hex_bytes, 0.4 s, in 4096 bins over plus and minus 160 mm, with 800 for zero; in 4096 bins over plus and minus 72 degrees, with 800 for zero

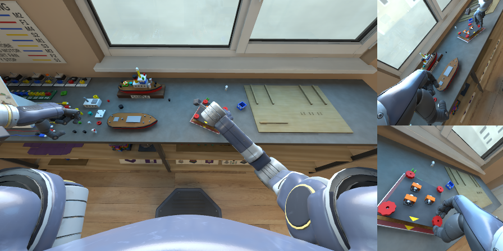R 155 578 380, -1 100 1, 69 0 72, 24, tips 14 27 124, 24 66 125, 6 66 125, -10 42 56, -22 42 51. L -419 401 242, 1 100 0, -48 0 -88, 21, tips 17 -22 107, 17 -72 108, 6 -43 74, -10 -40 66, -21 -39 60. Base. Head 0 57. Camera 633, 0 84 54, 100 0 0

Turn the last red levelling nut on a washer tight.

7FA7FF7C28027FC68BAE27FC7AF80A80383B8038008378058008008007FC7F18108068027FD800800800C8E800800800800800800800800800800800800800800800800800800800800
